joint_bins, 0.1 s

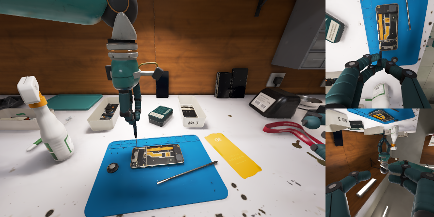R joints -15 49 3 120 -40 44 -5, 338 -223 932, 50 87 0, -87 50 -1, 33, tips 0 -26 130, 12 25 131, -12 24 131. L joints 86 42 -73 94 -98 85 -113, 473 79 872, 0 1 -100, -100 4 0, 0, tips 0 9 145, 12 -7 147, -12 2 144. Torso joints 470. Base. Head -1 29. Camera 199 -1 1047, 88 -1 -48, -1 -100 0

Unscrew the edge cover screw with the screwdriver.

128 128 128 128 128 128 128 68 128 128 128 128 128 128 128 128 128 130 128 126 128 129 127 87 0 128 128 128 128 128 128 128 128 128 128 128 128 128 128 128
